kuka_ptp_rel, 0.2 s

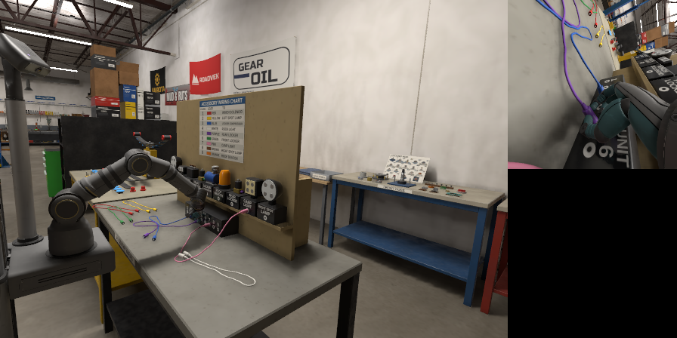R joints 12 50 12 81 53 46 -139, 598 91 906, 38 9 -92, 0 100 10, 4, tips 14 27 91, 15 50 92, 5 36 62. Torso joints 578. Base. Camera -27 -1086 1383, 63 76 -15, 77 -64 4

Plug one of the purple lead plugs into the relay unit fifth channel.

GRIP(0.0)
SET_thumb({thumb_x 0.9, thumb_y 6.0, thumb_z -4.7})
SET_index({index_x 2.2, index_y -11.1, index_z -4.8})
SET_middle({middle_x 0.0, middle_y -0.2, middle_z -1.8})
